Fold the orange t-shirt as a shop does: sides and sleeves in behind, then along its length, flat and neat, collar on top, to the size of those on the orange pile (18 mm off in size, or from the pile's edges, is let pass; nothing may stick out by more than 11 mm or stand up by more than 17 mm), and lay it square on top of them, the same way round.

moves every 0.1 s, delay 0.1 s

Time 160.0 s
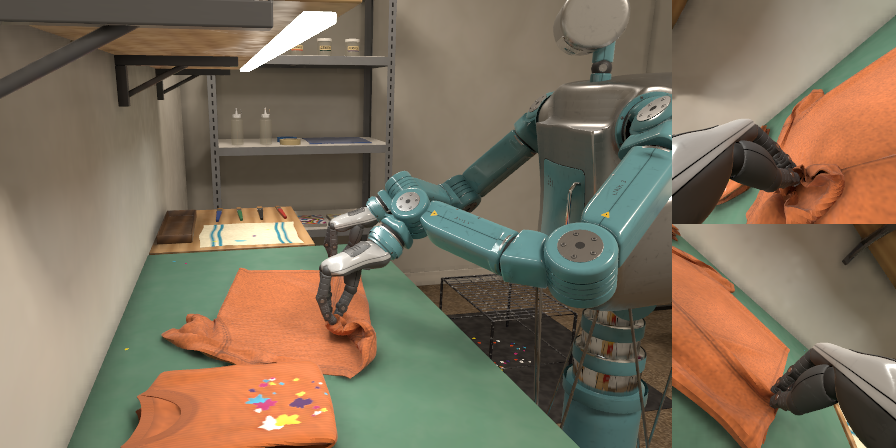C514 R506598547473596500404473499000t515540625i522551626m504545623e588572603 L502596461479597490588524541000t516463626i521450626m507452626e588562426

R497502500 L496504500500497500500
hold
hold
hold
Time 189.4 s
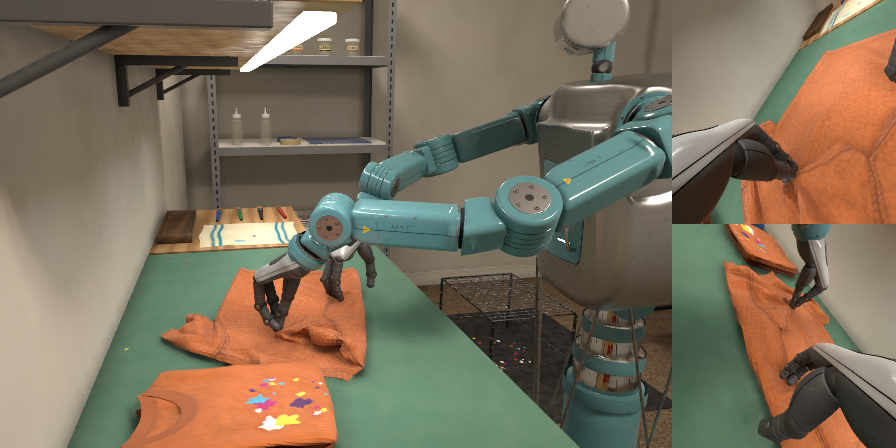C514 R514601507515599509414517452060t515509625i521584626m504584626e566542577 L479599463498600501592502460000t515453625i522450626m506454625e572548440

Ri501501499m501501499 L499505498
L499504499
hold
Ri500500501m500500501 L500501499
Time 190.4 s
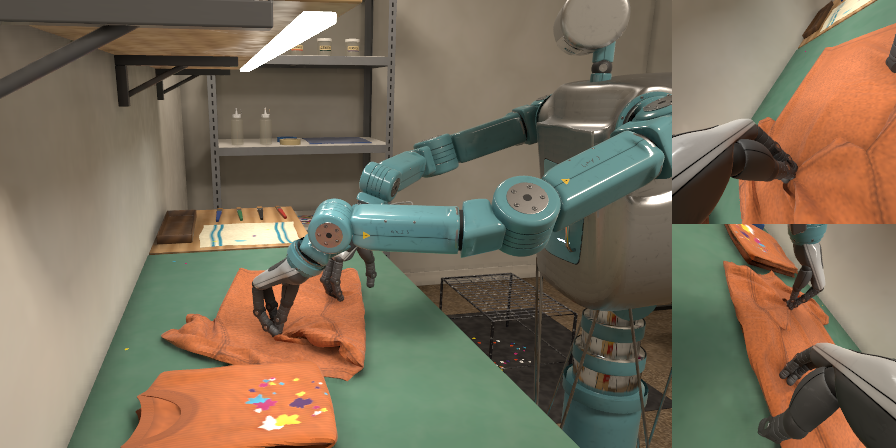C514 R514601507515598509414517452060t515509625i521584625m504584625e566542577 L479601462498600501592502460000t515453625i522450626m506454625e572548441

L497500501t500520501i499486500m499481500
L497500501t501516501i498485500
L497500501t500517501
L497500502t500509500i500493500m500494501
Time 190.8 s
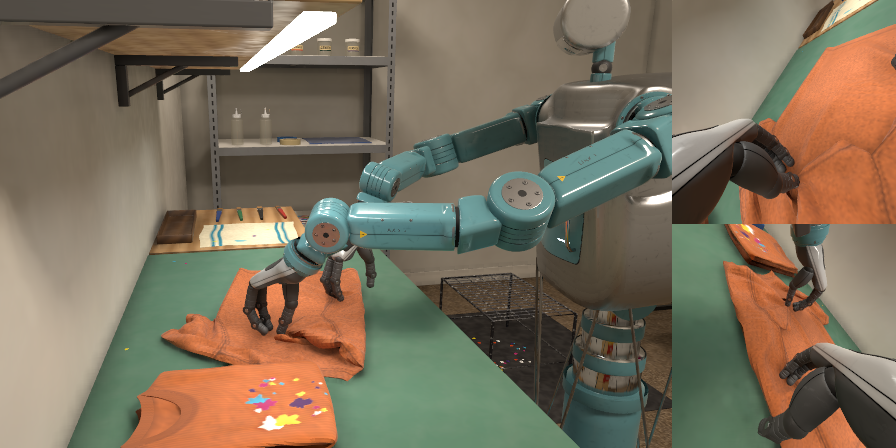C514 R514601507515598509414517452060t515509625i521584625m504584625e566542577 L478601462498600501592502460015t515467625i521437626m504437625e571547443

L497500502
L497500501
L497500500
L499497500
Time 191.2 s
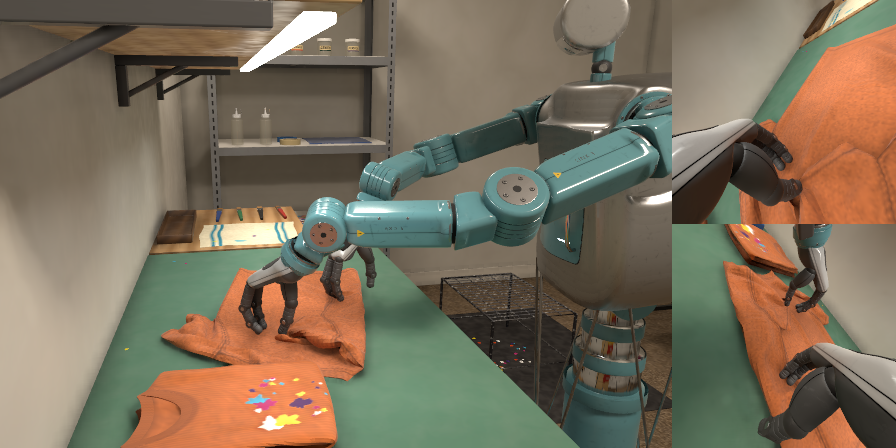C514 R514601507515598509414517452060t515509625i521584625m504584625e566542577 L476601463498600501592502460026t515473625i521432626m504433626e569546445

L502494499500499500500
Ri499501500 L504491497500498500500
L504489496500497500500
L505488496500497500500
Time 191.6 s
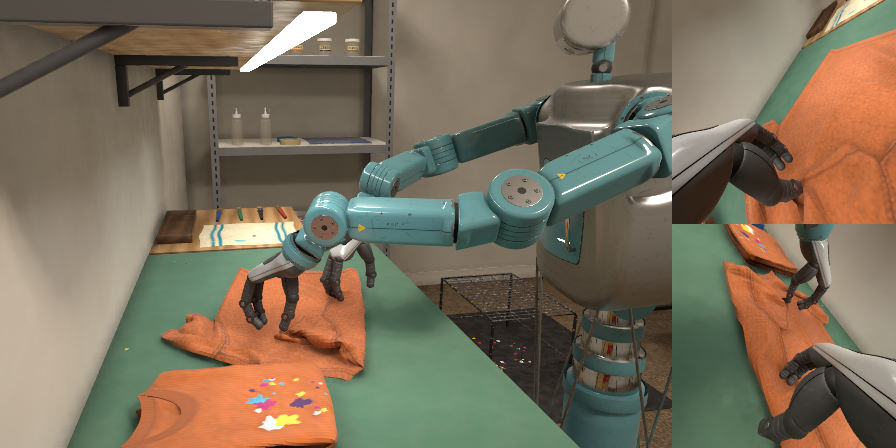C514 R514601507515598509414517452060t515509625i521584625m504584625e566542577 L477598462498600501592502462026t515474625i521432626m504433626e570546443

L505487496500497500500
L505487496500497499500e504496487
Ri500501500 L504488497500498499500
L503490497500498500500
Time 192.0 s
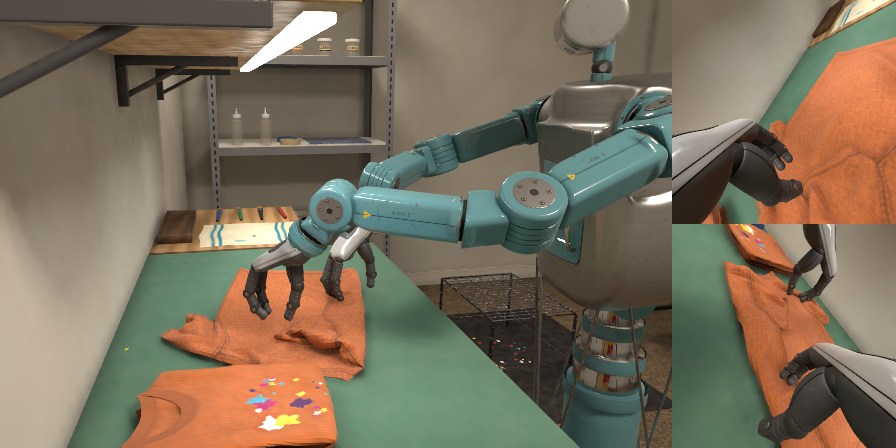C514 R514601507515598509414517452060t515509625i521584625m504584625e566542577 L479593460498600501594502466026t515474625i521432626m504433626e572546437

L503492498
L502496499500499500500
hold
Ri501500500
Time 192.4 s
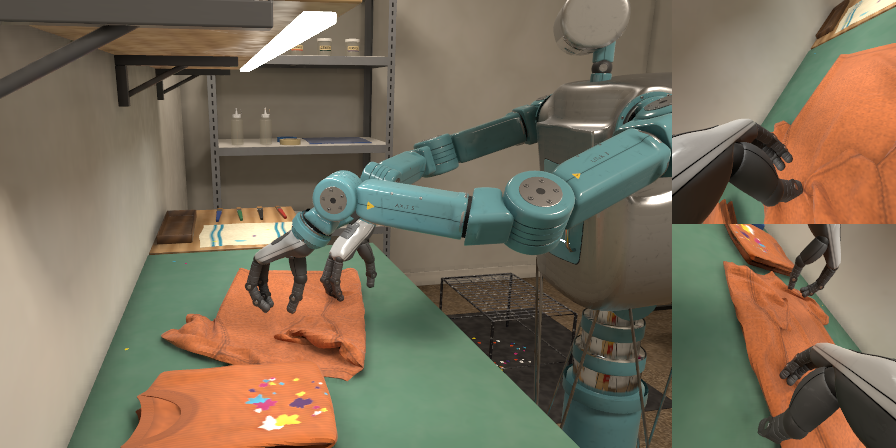C514 R514601507515598509414517452060t515509625i521584625m504584625e566542577 L480590460498600501595502468026t515474625i521432626m504433626e573545434

hold
L501500500t500501500i500499500m500498500
L507500501500501500500t500505500i500495500m500495500
L514502503500502500500
L519503504500503500500
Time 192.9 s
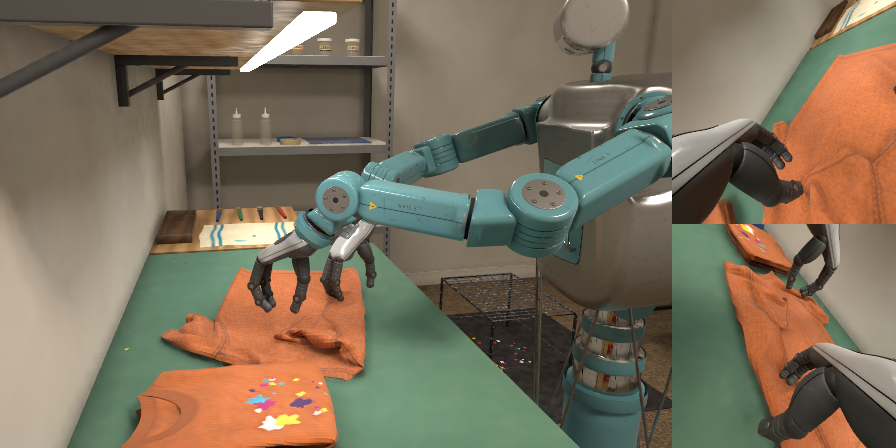C514 R514601507515598509414517452060t515509625i521584625m504584625e566542577 L482590460498600501594502467031t515476625i521430626m504430626e574546433

Ri500501500 L522504505500503500500
L523505505500504500500
L523506505500505499500
L520507504500505499500
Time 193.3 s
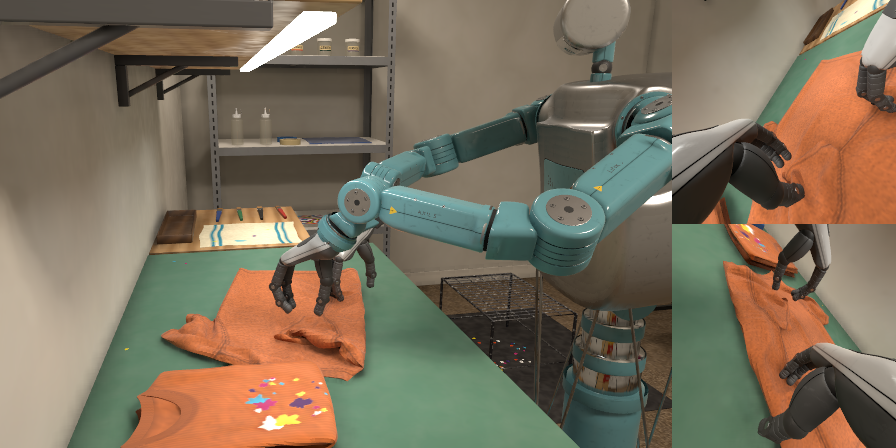C514 R514601507515598509414517452060t515509625i521584625m504584625e566542577 L492592462498600500593502462036t515479625i521427626m504428626e580550426

L517508503501504500500
Rm500500499 L513509501501504500500
L509509500500504500500
Ri499501500 L505509499
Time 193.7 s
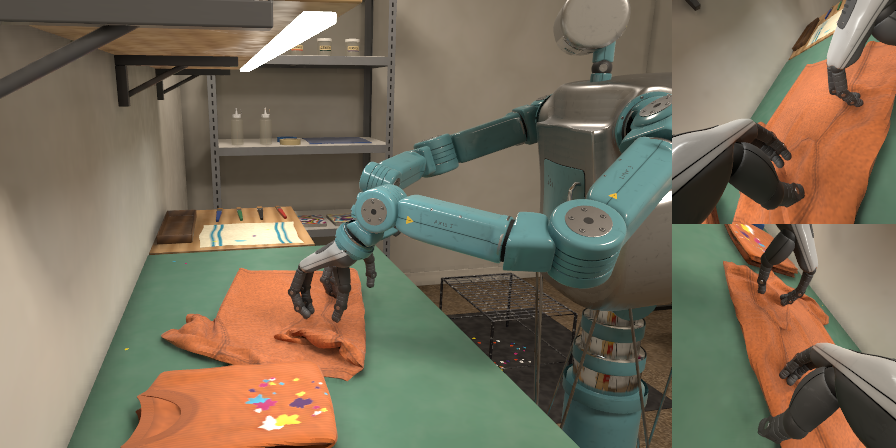C514 R514601507515598509414517452060t515509625i521584625m504584625e566542577 L499595463498600501590502456036t515479625i521427626m504428626e585553421

L503510498
Rm500500501 L501511498
L501510498
L501509499
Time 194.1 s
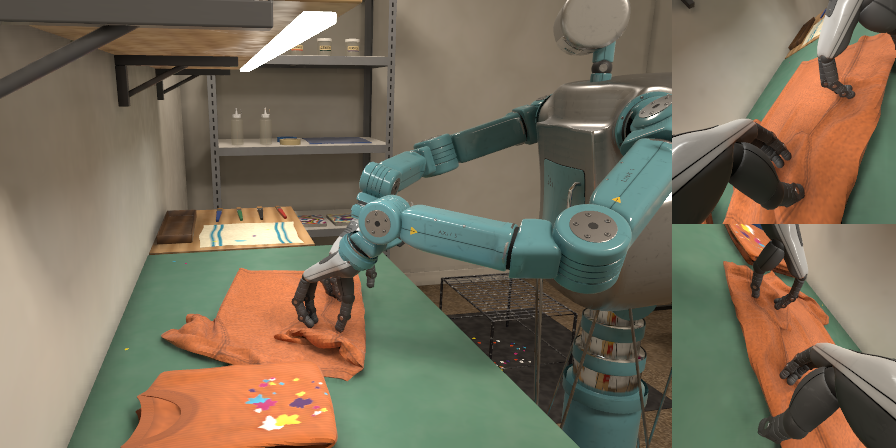C514 R514601507515598509414517452060t515509625i521584625m504585625e566542577 L500599462498600501589502455036t515479625i521427626m504428626e587554420

L501507499
L500505497
L500502493
Ri501500500 L500500490
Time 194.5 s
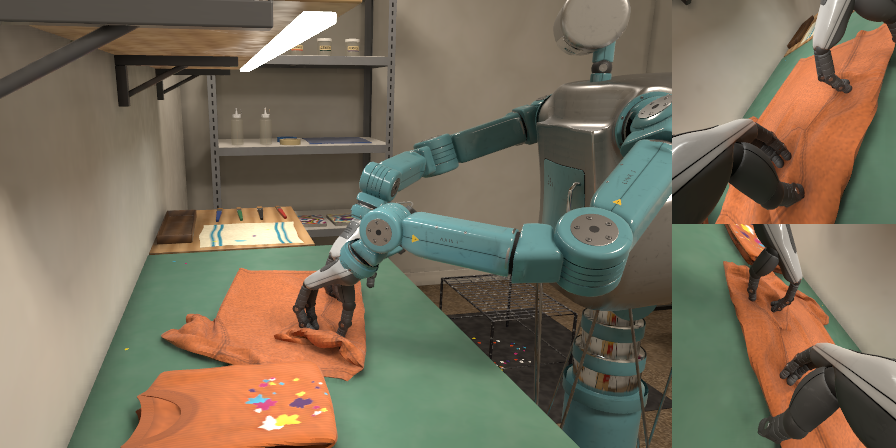C514 R514601507515598509414517452060t515509625i521584625m504584625e566542577 L500602461498600501589502455036t515479625i521427626m504428626e588556420

L501500489
L501500489
L501500488
L501500487
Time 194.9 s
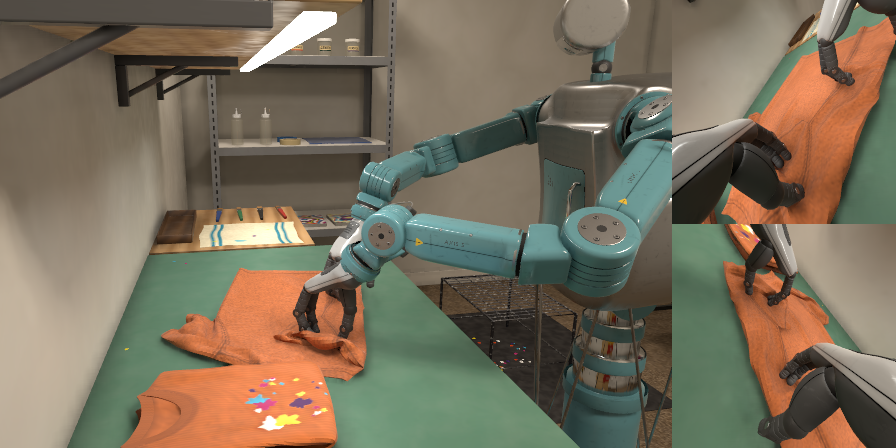C514 R514601507515598509414517452060t515509625i521584625m504584625e566542577 L501602457498600501589502455036t515479625i521427626m504428626e589555419

L501501486
L501501486
L501501487
L500501487
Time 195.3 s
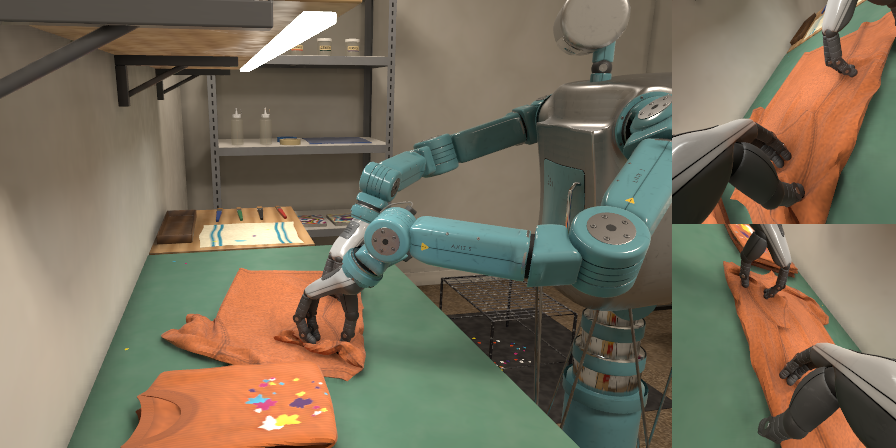C514 R514601507515599509414517452060t515509625i521584625m504584625e566542577 L501602451498600501589502455036t515478625i521427626m504428626e591554416

L500500487
L501500487t499500499m499499499
Ri499500500 L501501487
L501501489
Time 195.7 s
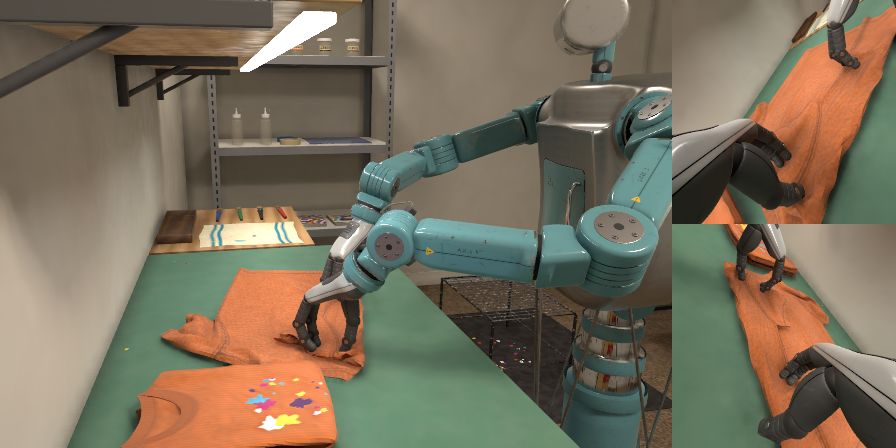C514 R514601507515599509414517452060t515509625i521584625m504584625e566542577 L501602446498600501589502455036t515478624i521427626m504428625e592554415

Rm499500500 L500500490t500501500
L500500491e501495496
L500500491m501501501
L501500492t499502501
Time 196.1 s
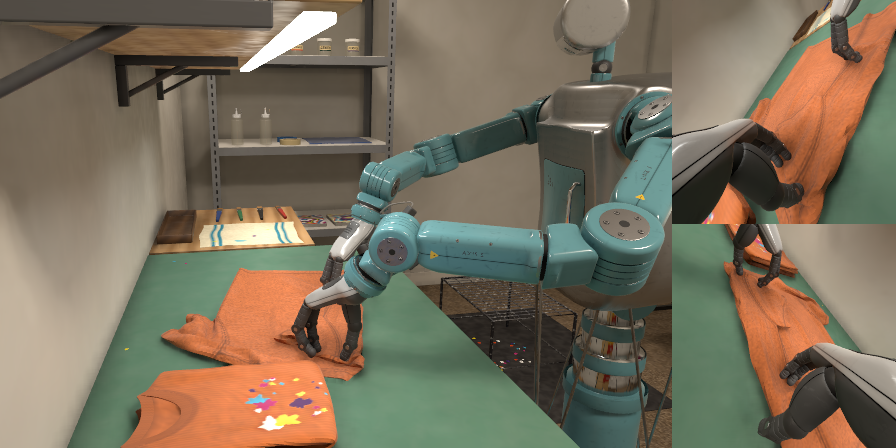C514 R514601507515598509414517452060t515509625i521584625m503584625e566542577 L501602441498600501589502455036t516478624i521427626m504427625e593552413

L500500493
Rm501500500 L500500494
L500499495
Ri501500500 L500496495
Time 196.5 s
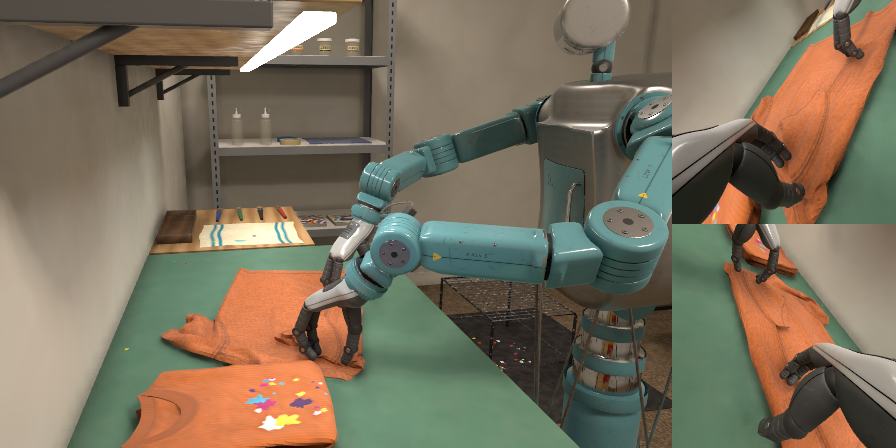C514 R514601507515598509414517452060t515509625i521584625m504584625e566542577 L501601439498600501589502455036t516479625i521427626m505428626e593552412

L500492496
L500490497t500499500
L500490498
L500490498
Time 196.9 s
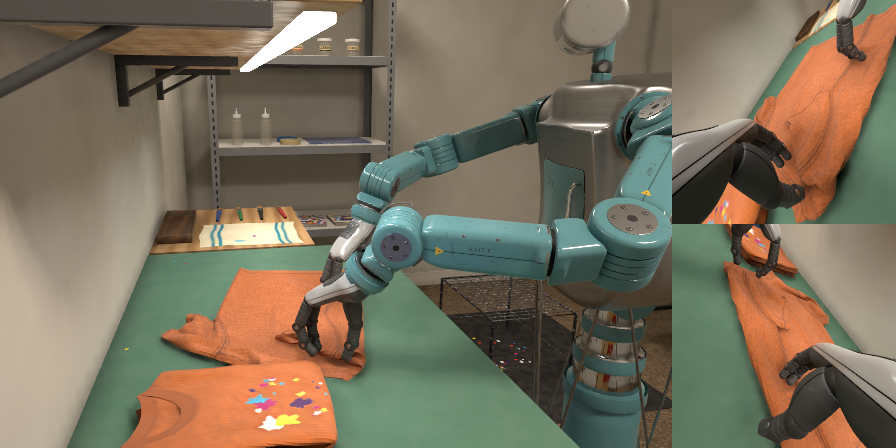C514 R514601507515598509414517452060t515509625i521584625m504584625e566542577 L502598437498600501589502455037t515479625i521427626m505428626e593550411

Rm500500501 L500490498
L500491499
L500493499
Ri500501500 L499496500
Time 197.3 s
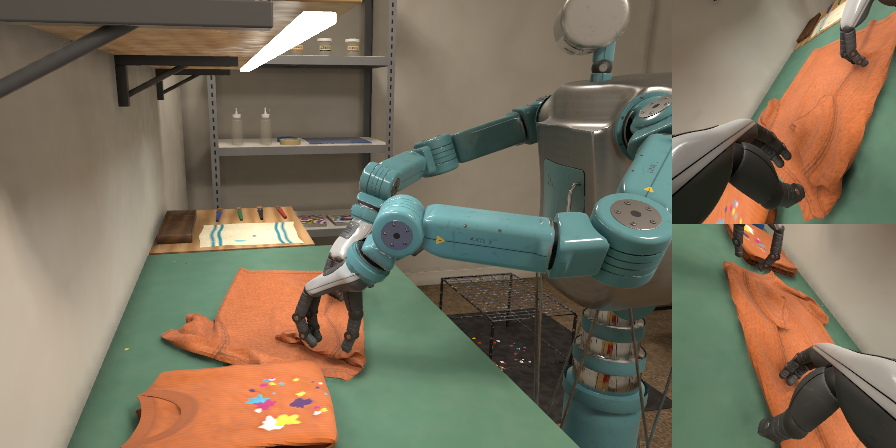C514 R514601507515599509414517452060t515509625i521584625m504584626e566542577 L502594436498600501589502455036t515479625i521427626m505428626e593549410

Rm500501500
L500500500
hold
Ri499501501 L500500501
L499501506
L499502511
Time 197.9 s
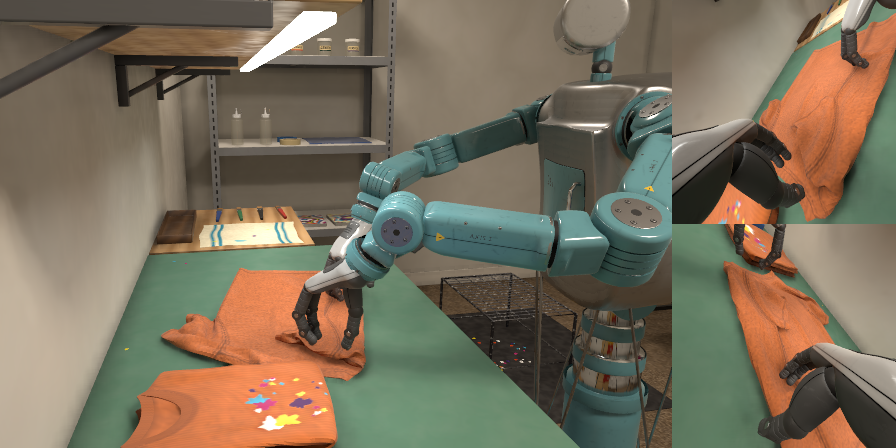C514 R514601507515598509414517452060t515509625i521584625m504584626e566542577 L502593436498600501589502455036t515479625i521427626m505428626e593548410

L499503514
L500505516
Ri500501499 L500506517
L500506515
